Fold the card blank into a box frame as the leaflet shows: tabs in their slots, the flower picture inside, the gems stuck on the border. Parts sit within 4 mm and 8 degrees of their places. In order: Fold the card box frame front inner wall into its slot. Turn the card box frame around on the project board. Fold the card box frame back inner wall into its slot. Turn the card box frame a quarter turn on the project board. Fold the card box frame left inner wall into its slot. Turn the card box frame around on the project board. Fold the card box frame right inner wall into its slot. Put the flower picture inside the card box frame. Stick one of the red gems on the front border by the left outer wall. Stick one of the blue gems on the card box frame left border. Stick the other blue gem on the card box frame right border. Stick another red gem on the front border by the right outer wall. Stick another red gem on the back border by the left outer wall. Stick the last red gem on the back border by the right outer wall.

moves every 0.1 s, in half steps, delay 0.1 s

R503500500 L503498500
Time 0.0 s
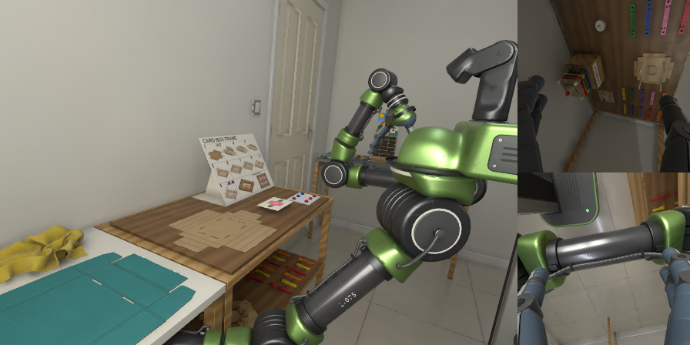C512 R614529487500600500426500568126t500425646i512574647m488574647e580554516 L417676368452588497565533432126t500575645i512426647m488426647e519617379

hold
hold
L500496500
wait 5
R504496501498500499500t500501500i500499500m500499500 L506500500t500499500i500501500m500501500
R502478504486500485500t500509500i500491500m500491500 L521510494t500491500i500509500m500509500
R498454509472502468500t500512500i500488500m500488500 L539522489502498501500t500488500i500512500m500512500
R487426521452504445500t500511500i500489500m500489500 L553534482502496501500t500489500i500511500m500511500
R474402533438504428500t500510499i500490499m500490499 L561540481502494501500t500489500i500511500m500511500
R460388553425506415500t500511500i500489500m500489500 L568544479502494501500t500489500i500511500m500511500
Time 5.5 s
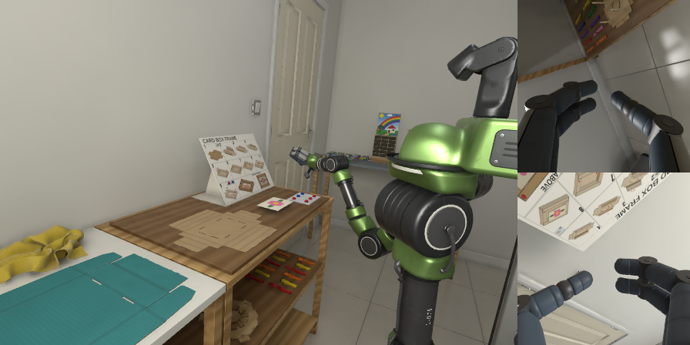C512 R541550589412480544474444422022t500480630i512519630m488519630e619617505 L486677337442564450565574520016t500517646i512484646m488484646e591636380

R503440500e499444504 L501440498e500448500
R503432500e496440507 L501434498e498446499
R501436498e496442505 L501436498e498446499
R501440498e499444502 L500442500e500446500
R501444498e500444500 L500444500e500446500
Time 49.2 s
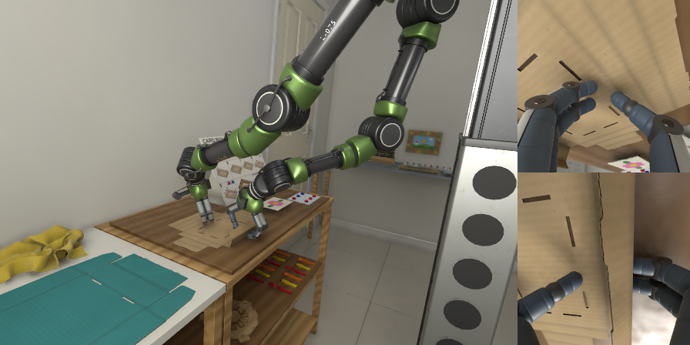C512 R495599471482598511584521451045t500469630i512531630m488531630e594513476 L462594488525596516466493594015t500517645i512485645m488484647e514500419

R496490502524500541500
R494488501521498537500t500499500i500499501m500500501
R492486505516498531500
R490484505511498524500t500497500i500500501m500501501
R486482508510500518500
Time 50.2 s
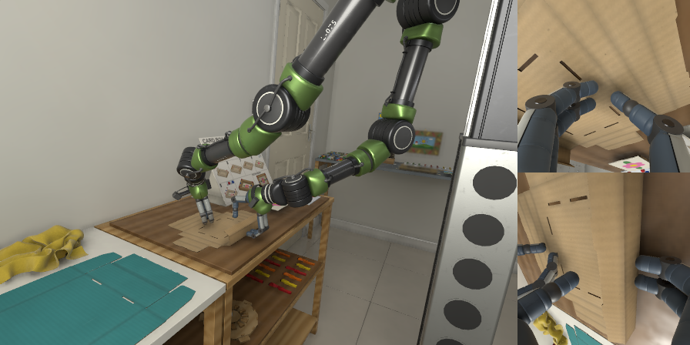C512 R493592472453584527573554458059t500465631i512541634m488541634e602515476 L462594488524596516466493594015t500517645i512485645m488484647e514500419

R473492513i500487499m500488499
Ri500484498m500484498
Ri500481497m500482497
Ri500480497m500481497
Ri500480497m500481497 Li500483507
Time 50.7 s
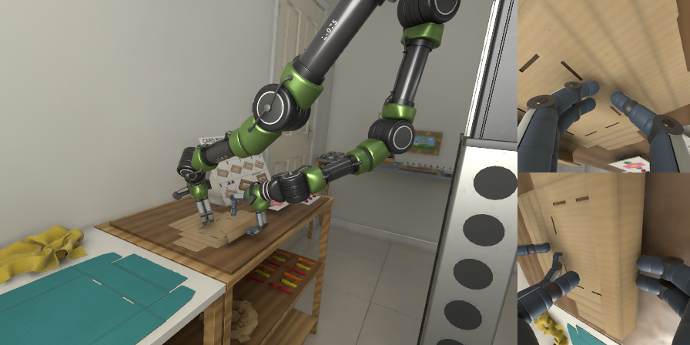C512 R492590473454585527574553458056t500466631i512539632m488539632e602515476 L462594488524596516466492594014t500517645i512486645m488484647e514500419

Ri500485498m500486498 Li500482507
Ri500492499m500493499
Ri500496499m500497500
Ri500498500m500507502 Li500484507
Ri500499500m500510502
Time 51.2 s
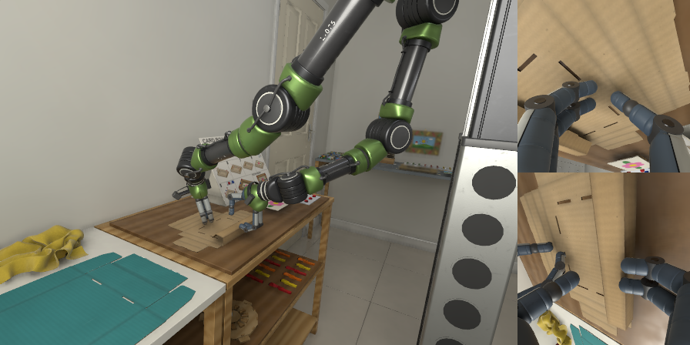C512 R490590474453584527572555458041t500466631i512524630m488523630e601514476 L462594489524596516466493594016t500517645i512484646m488484647e514500419

Ri500503501m500511502 Li500484507
Ri500507502m500511503
Ri500509502m500510503
Ri500509502m500510503
Ri500509503m500509504
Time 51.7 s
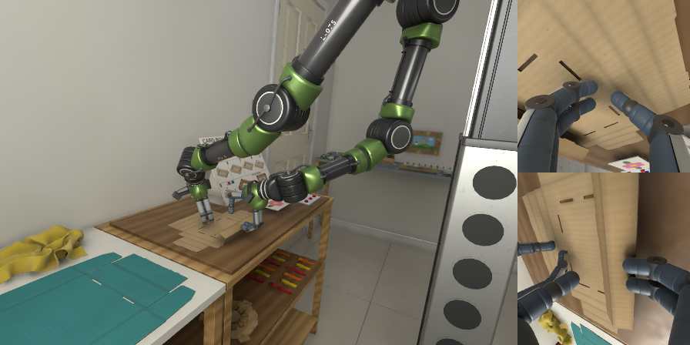C512 R490590474453584527573555458047t500466631i512528631m488531630e601514476 L462594488524596516466493594015t500517645i512485646m488484647e514500419

Ri500508503m500508504
Ri500508503m500507504
Rm500506504
Rm500504504
Rm500502504
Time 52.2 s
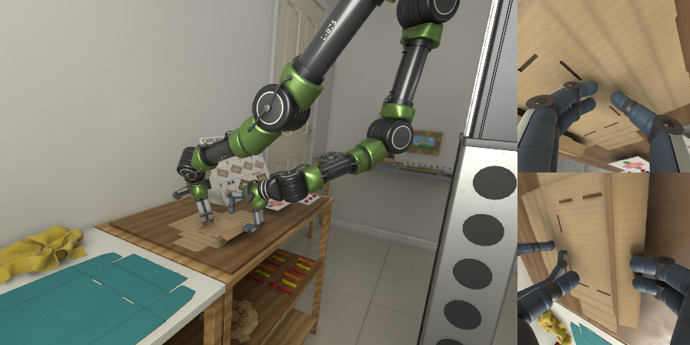C512 R490589473453584527573554458054t500466631i512535633m488538632e601514476 L462594488524596516466493594015t500517645i512485646m488484647e514500419

Rm500500504
R494510506502502501500i500502501m500499503 Li500482507
Ri500501501m500497503
Ri500500501
Ri500499500m500497502
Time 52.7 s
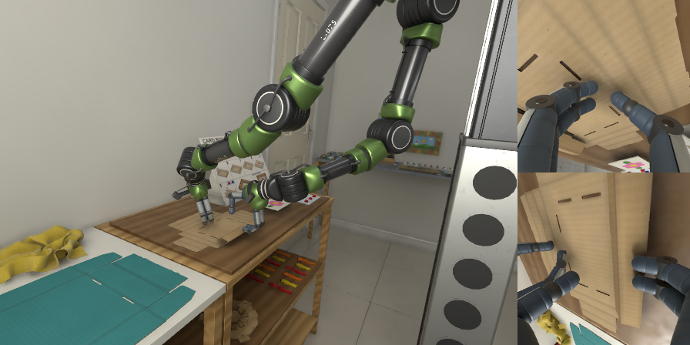C512 R490590473453584527573554458054t500466631i512537633m488537633e601514476 L462594488524596516466493594015t500517645i512485646m488484647e514500419

R497506505499502497500m500497502
R503500502496500491500i500498500m500497501
R511498498492500483500i500498500
R521502492486500477500 Li500482507
R526510485484500473500i500498499
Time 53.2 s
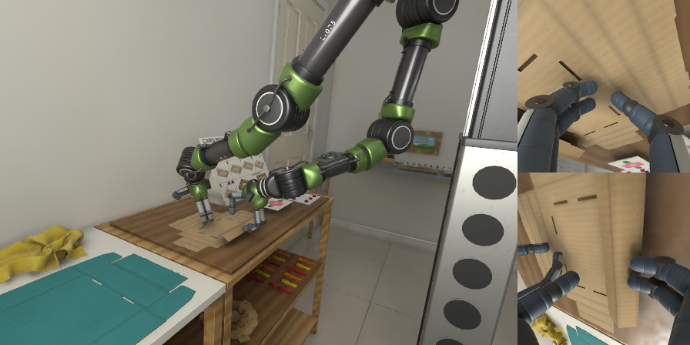C512 R491590473459588524576548456051t500466631i512535633m488532634e602515476 L462594488525596516466493594015t500517645i512484646m488484647e514500419

R527520484482500472500m500500499
R520532487485500474500m500500498
R509538494488500478500m500501498
R496538502491500485500
R485530509
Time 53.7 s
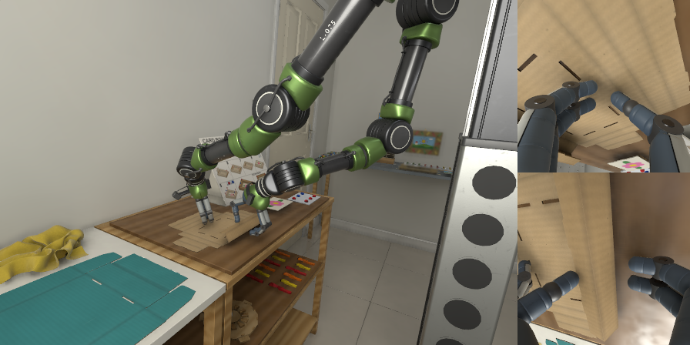C512 R496594470475596515583529452051t500465632i512533632m488533633e602515477 L462594489524596516466493594015t500517645i512484646m488484647e514500419

R484520511
hold
R492506505
hold
hold
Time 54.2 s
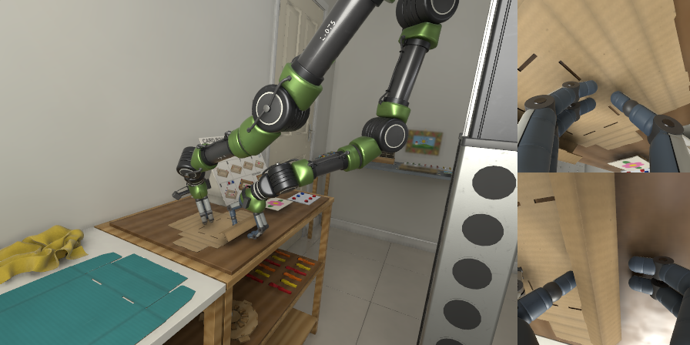C512 R494597471477596513583527452051t500466632i512533632m488534632e598514476 L462594489525596516466493594015t500517645i512484646m488484647e514500419

hold
Li500483507
hold
R496504502m500499500
hold
hold
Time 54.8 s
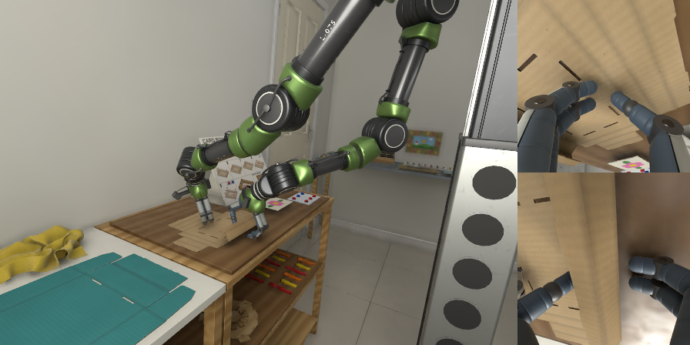C512 R494597471477596513583527452051t500466632i512533632m488534632e598514476 L462594489524596516466493594015t500517645i512484646m488484647e514500419

R492500505506500509500i500501501m500500501
R489494507512500519500
R487488509516500527500
R486486508519500531500t500501499
R486488508517500530500t500503499i500497499m500498499
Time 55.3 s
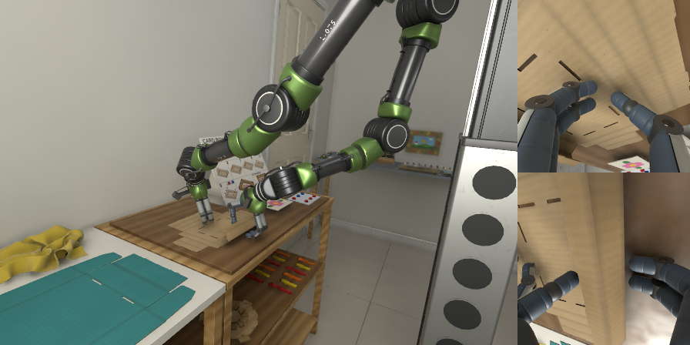C512 R493596472468593519580538453051t500466632i512534633m488534633e599514476 L462594489525596516466493594015t500517645i512484646m488484647e514500419

R486492508515498526500t500506498i500494498m500495498
R487494506510498518500t500501500i500499500m500499500
R487496506508498514500t500504498i500496499m500496499
R487498506501500506500t500509497i500493499m500493499 Li500483507
R487502506498500496500t500511496i500491498m500491498
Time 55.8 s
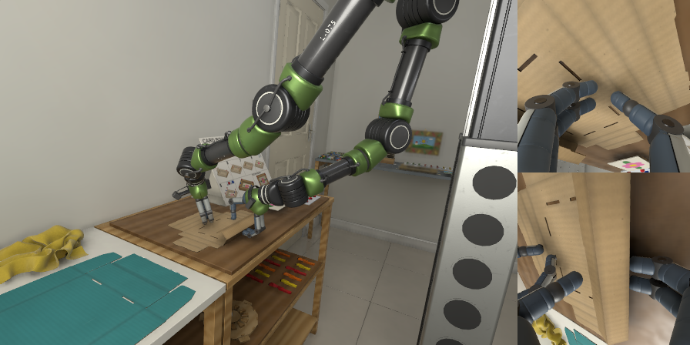C512 R491594473454585527574553458045t500470630i512532632m488532632e600514476 L462594488524596516466493594015t500517645i512485646m488484647e514500419

R489504507493502489500t500511495i500489497m500489497
R489504507492500483500
R489504507488500478500t500508497i500487495m500487495
R487502506486500477500t500504500i500489496m500489496
Rt500498503i500494498m500494498
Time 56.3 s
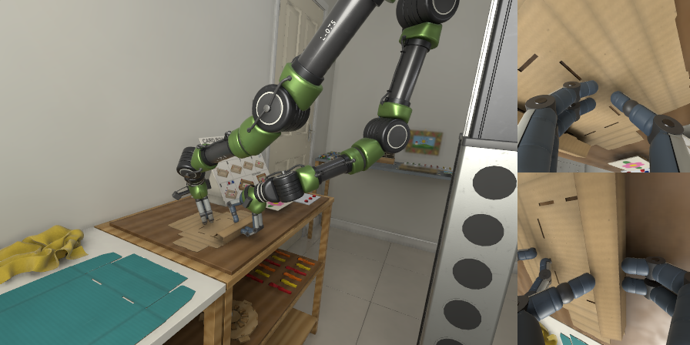C512 R490595474462590522578544455025t500483624i512525631m488525631e599514476 L462594488524596516466493594015t500517645i512485646m488484647e514500419

R490500505494500491500t500494504i500498500m500498500
Rt500493503
R491500504t500494503i500499500m500499500
Ri500498500m500498500
Rt500498501i500497500
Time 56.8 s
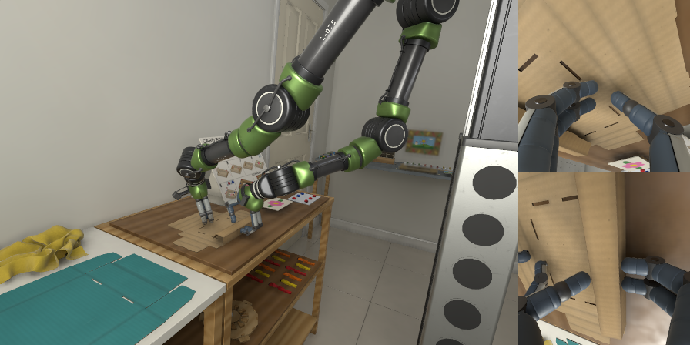C512 R490595474467592519580538454032t500477629i512526631m488526631e597514476 L462594488524596516466493594015t500517645i512485646m488484647e514500419

Rm500496499 Li500482507
R493504503495500492500i500496499
R493508503488500478500i500495499m500495499
R493512503481500467500i500495499m500495499
R492512505478500460500i500495499m500495499 Li500481507
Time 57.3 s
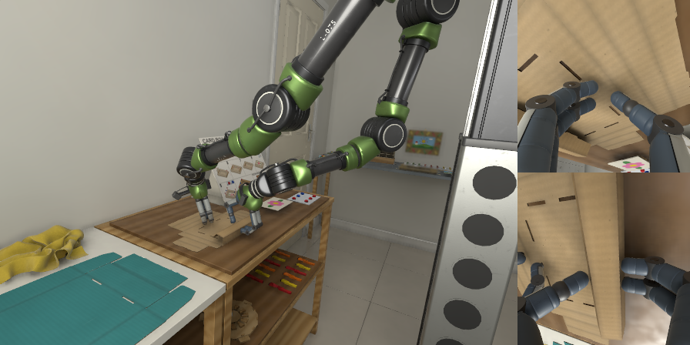C512 R490595474473595516582531453032t500476630i512525631m488525631e596514476 L462594488524596516466493594015t500517645i512485646m488484647e514500419

R492514505475500458500
R491514504475500458500i500496499m500496499
R493514503473500457500t500502499i500498500m500498500
R494514501474498455500t500505498i500498500m500498500
R497512501479498463500t500506497i500497499m500497499
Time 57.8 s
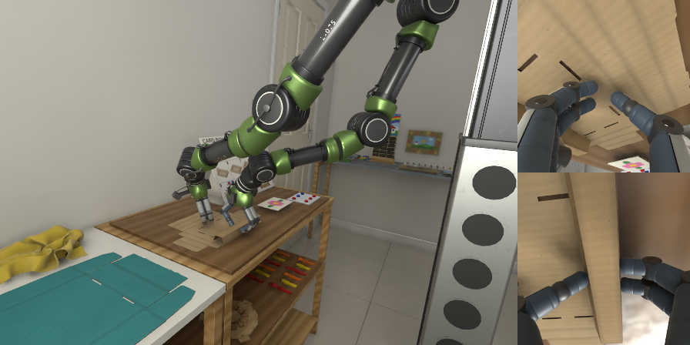C512 R490598474502600499586498450030t500476629i512523630m488523630e585510476 L462594488524596516466493594015t500517645i512485646m488484647e514500419

hold
Rt500504499i500494498m500494498 Li500481507
Rt500504499i500492497m500492497
R501510498498500496500t500505500i500491497m500491497
hold
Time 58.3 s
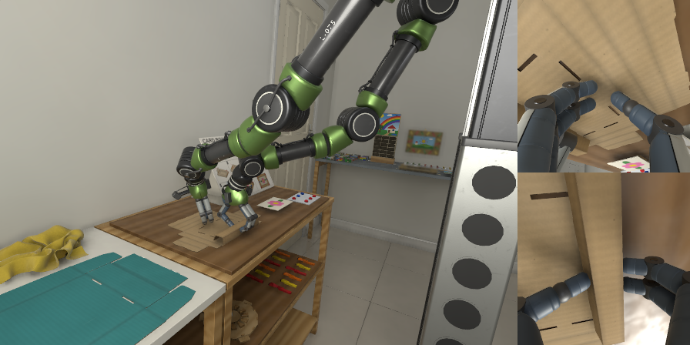C512 R490598474513599493586485451029t500478627i512525631m488525631e576507477 L462594489524596516466493594015t500517645i512484646m488484647e514500419

R500508500
hold
R504508498500500500500
R507506497501500503500
R508508495t500503500i500493497m500493497 Li500482507
R508510495498500496500t500505499i500492496m500492496
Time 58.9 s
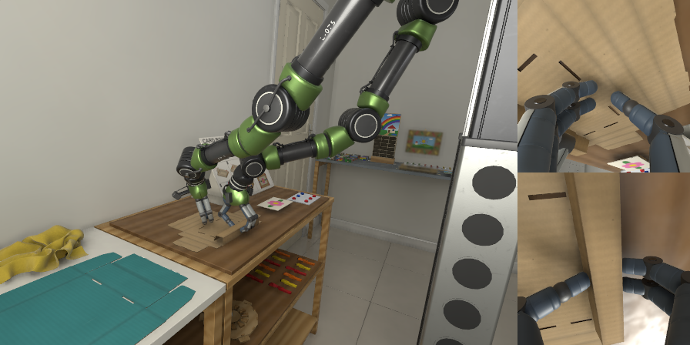C512 R491598473512599493586486450028t500478627i512524631m488524631e578508477 L462594489524596516466493594015t500517645i512484646m488484647e514500419

R505510496493500489500t500507499i500491496m500491496
R504512498490500482500t500509497i500490495m500490495
R505514496486498477500t500512496i500487494m500487494
R508514495485498474500t500512496i500486493m500486493
R507512497487498480500
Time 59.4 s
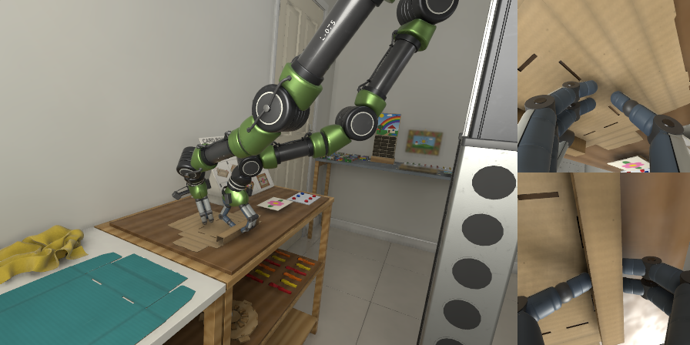C512 R492598473519597489584478451024t500481626i512522630m488522630e575507477 L462594489524596516466493594015t500517645i512484646m488484647e514500419

R504510498492500486500t500509498
Rt500508499
hold
Rt500507500
hold
R504508498t500503500i500493497m500493497
R501504498498500499500t500500499i500499500m500499500 Li500483507
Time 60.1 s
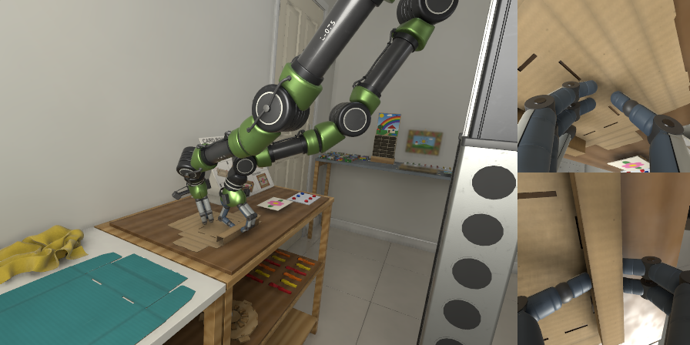C512 R492598473525596486583471452024t500481626i512522630m488522630e570504478 L462594489524596516466493594016t500517645i512484646m488484647e514500419

R500504500500500500500t500499500i500501500m500501500 L514522492
R500502500t500498501i500503500m500503500 L514504492
R500500500t500497501i500504500m500504500 L513484494
R500494500t500497500 L513462494
R501482498t500496500i500502499m500502499 L509438486502506501500i500483504
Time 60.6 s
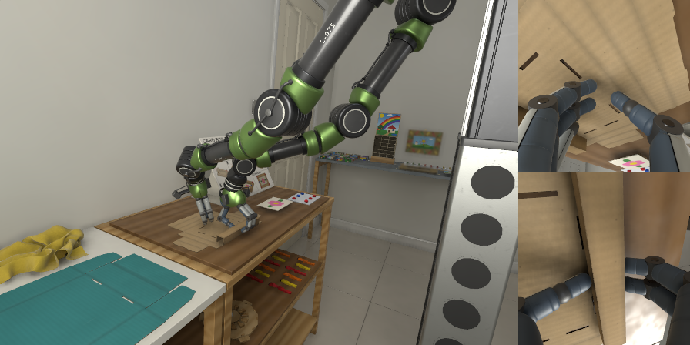C512 R492599473525596486583471452031t500479625i512526631m488526631e571505477 L462593488525595516467493594018t500517645i512480650m488484647e516502417

R504468498 L495418473499514509500i500498499
R505454492496508500500t500499500 L482408453493524519500i500512495
R504446479489524498500t500499502 L469408433485536531500i500515495
R498450461479552496500t500497503 L459410419484542537500i500511496
R493464444467580493500i500500501m500500501 L454412412484544537500
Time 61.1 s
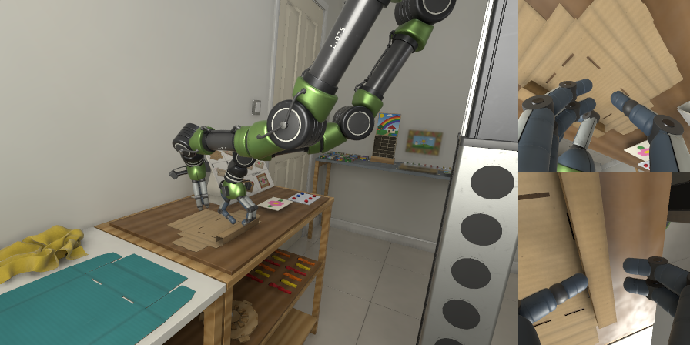C512 R492591471524595481579469447035t500475626i512527630m488527630e574506478 L459577480516598509482494598017t500517645i512480648m488484647e523507410

R487478435461602490500t500497502 L460428425486534529500
R478482437461614487500 L476454452491522518500
R470484446463620484500 L491480477495510508500
R463484460467622481500
R461486475472624480500
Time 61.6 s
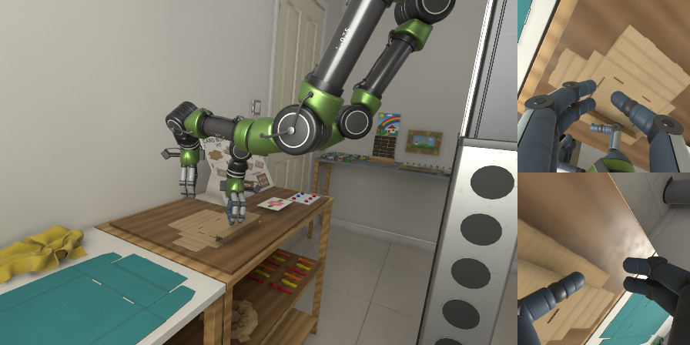C512 R487586457503584446523447418039t500472629i512528631m488528631e573506478 L452566468500600501501499600016t500517645i512483647m488484647e526509406

R463488488477624476500
R467492500484624473500
R473496513489624469500
R481502526493622467500
R491506537497622463500
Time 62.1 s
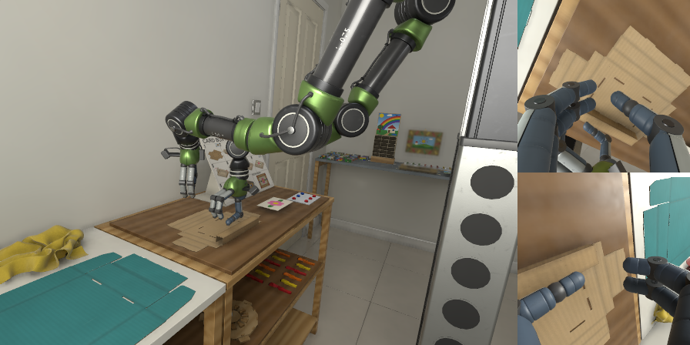C512 R479584456468579448446440442039t500472629i512528631m488528631e570504478 L452566468500600500501500600016t500517645i512483647m488484647e526509406

R507508545502622459500
R520510551509620456500
R538508552514618452500
R552506552519616448500
R560512547520604449500
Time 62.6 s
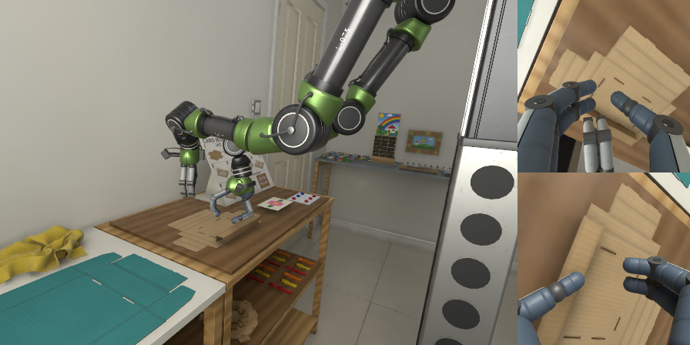C512 R481586466464592484407464507039t500472629i512528631m488528631e568503479 L452566468500600500501500600016t500517645i512483647m488484647e526509406

R558528539519584455500
R545532526516556467500
R526522514509532482500
R513510506
hold
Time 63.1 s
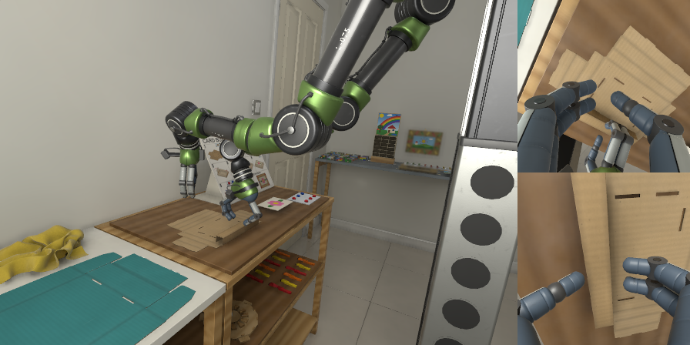C512 R490591473486599507414484548039t500472629i512528631m488528631e563500479 L452566468500600500501500600016t500517645i512483647m488484647e526509406

hold
hold
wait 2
R504498500
R507494500 L502500501
hold
